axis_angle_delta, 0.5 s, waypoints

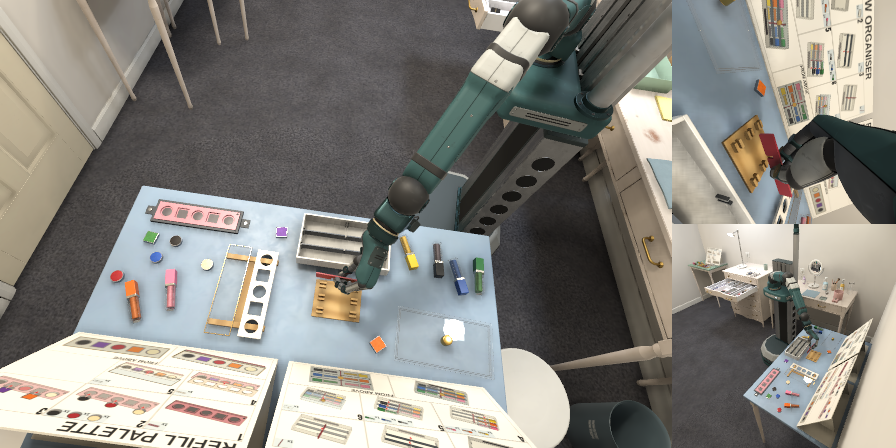R 413 682 873, 53 9 -84, -16 99 0, 0, tips 15 40 124, 20 53 125, 4 52 125. Base. Camera 428 948 1599, 4 -48 -88, -97 -24 9

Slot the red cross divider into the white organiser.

position: -19.6 -3.5 0.5; rotation: -0.01 -0.30 0.95 20.6; thumb: 0.1 1.3 -0.5; index: 0.0 -0.7 -0.3; middle: 0.0 -0.6 -0.3
